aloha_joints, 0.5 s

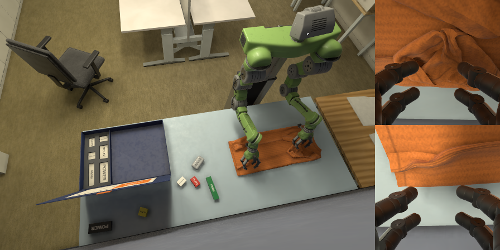R joints 2 -19 29 102 150 100 57, 507 -206 87, 48 0 -88, -1 100 0, 44, tips 18 -30 147, 18 30 147, -18 30 147, -18 -30 146. L joints 1 -28 27 115 37 -112 -54, 424 205 86, 38 0 -93, -1 100 0, 44, tips 19 30 147, 18 -30 147, -18 -30 147, -18 30 146. Torso joints 720. Base. Camera 760 -714 1459, -41 9 -91, 17 98 2
[0.024, -0.489, 0.474, 2.003, 0.642, -1.953, -0.948, 0.35, 0.019, 0.030, 0.147, 0.018, -0.030, 0.147, -0.018, -0.030, 0.147, -0.018, 0.030, 0.146, 0.027, -0.334, 0.508, 1.781, 2.616, 1.752, 0.998, 0.35, 0.018, -0.030, 0.147, 0.018, 0.030, 0.147, -0.018, 0.030, 0.147, -0.018, -0.030, 0.146, 0.720, 0.000, 0.000, 0.000]

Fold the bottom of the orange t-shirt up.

[-0.005, -0.482, 0.487, 1.986, 0.633, -1.973, -0.876, 0.40, 0.019, 0.034, 0.147, 0.018, -0.034, 0.147, -0.018, -0.034, 0.147, -0.018, 0.034, 0.146, 0.017, -0.311, 0.517, 1.756, 2.607, 1.783, 0.969, 0.40, 0.018, -0.034, 0.147, 0.018, 0.034, 0.147, -0.018, 0.034, 0.147, -0.018, -0.034, 0.146, 0.720, 0.000, 0.000, 0.000]
